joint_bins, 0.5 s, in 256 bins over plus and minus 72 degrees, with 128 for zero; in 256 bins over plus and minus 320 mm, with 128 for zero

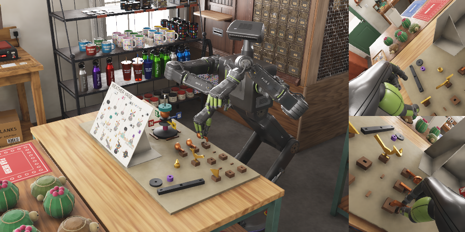R joints 96 0 -100 111 56 -90 115, 381 106 67, 0 6 -100, 100 0 0, 0, tips 15 39 125, 17 56 127, 6 44 66, -10 40 58, -21 39 53. L joints 99 62 -58 98 84 -96 25, 483 323 314, -1 -1 -100, -99 17 0, 39, tips 15 -9 124, 15 -84 126, 6 -44 74, -10 -40 66, -21 -39 60. Torso joints 351. Base. Camera 1490 1497 1008, -50 -75 -42, -83 56 0

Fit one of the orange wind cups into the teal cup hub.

132 134 132 128 132 133 113 0 128 128 128 128 128 128 128 128 127 128 128 128 128 129 127 128 128 128 128 128 128 128 104 128 128 128 128 128 128 128 128 128 128 128 128 128 128 128 128 128 128 128
